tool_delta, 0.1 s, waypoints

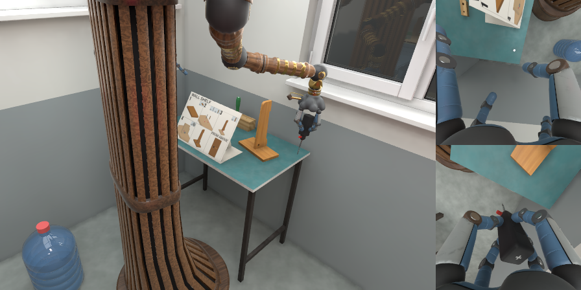R 481 695 1405, 0 100 0, 90 0 43, 34, tips 0 -28 176, 30 -8 178, 12 26 176, -22 9 175. L -310 616 1870, 1 100 0, 15 0 -99, 90, tips 0 54 179, 144 0 159, 0 -55 179, -146 0 158. Base. Camera 964, 2 50 86, 100 -5 0

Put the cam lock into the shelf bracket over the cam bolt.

R500500499500500500484t501529482i449506460m490458470r536494473 L500500500500500500501t500499500i502500498m500500500r501500500 B501499506
